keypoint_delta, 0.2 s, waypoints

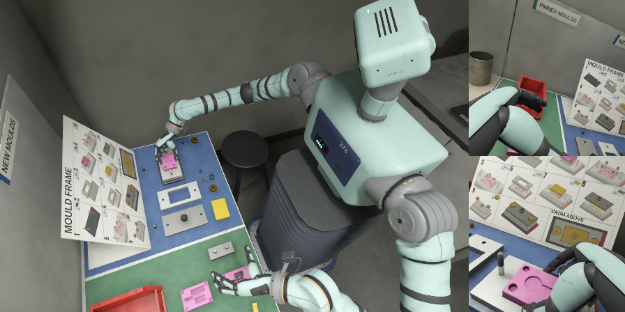R -227 842 586, 18 83 -52, -95 0 -33, 32, tips 13 7 104, 13 65 105, 5 38 53. L 21 653 159, -49 44 75, 79 -15 60, 81, tips 13 10 103, 18 -89 104, 3 -89 105. Base. Camera 1682, 4 81 59, 100 -4 0

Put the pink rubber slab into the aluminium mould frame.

R499501501486499495514499504t500507500i500493499m500500501 L500500500500500500500500500 B500500500
